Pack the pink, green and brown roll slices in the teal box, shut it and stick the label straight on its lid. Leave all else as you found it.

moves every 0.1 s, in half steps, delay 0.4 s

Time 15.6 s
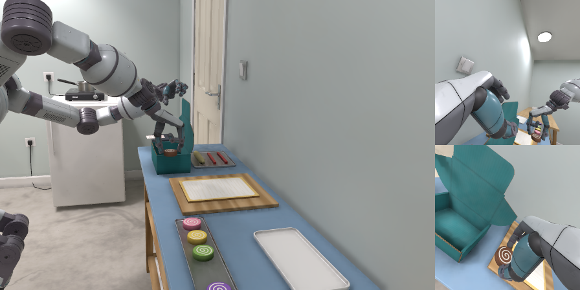C516 R453602594500600499592500539031t521522654i522592655m509554591e376497494 L445564679504537407428565523063t521484653i530401655m506400654e323607729

R478504608502482498500e548556552
R477506610502482498500e546558558
R477506610502482500500e543554565
R479504610502482500500e538550568
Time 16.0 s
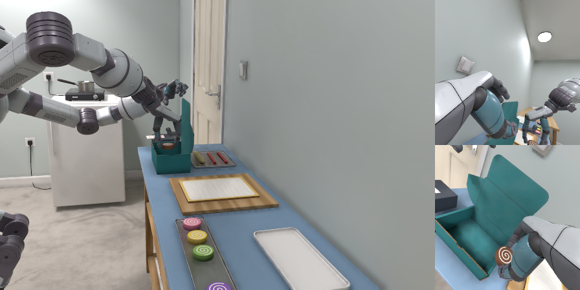C516 R448602618500600499586501551031t521522654i522593655m509554591e386505504 L445564679504537407428565523063t521484653i530401655m506400654e323607729

R481504592502486500500e532548560
R489504549502492498500
R497500512
hold
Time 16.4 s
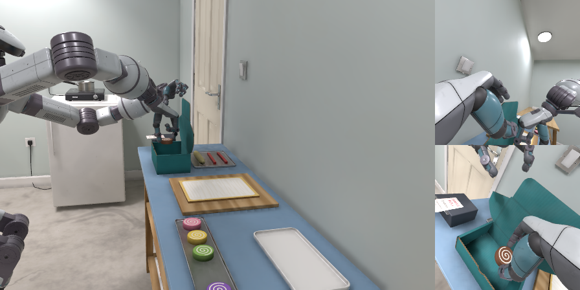C516 R443603642500600499578501563031t521522654i522593655m509554591e396516517 L445564679504537407428565523063t521484653i530401655m506400654e323607729

hold
hold
hold
R502502502
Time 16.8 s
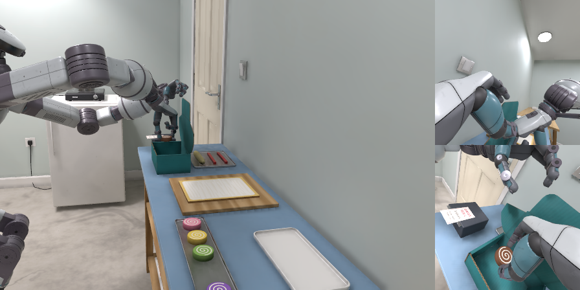C516 R441604654500600500573500568031t521522654i522593655m509554591e400522525 L445564679504537407428565523063t521484653i530401655m506400654e323607729

hold
hold
R505536503e511536505
R510572508e521570509
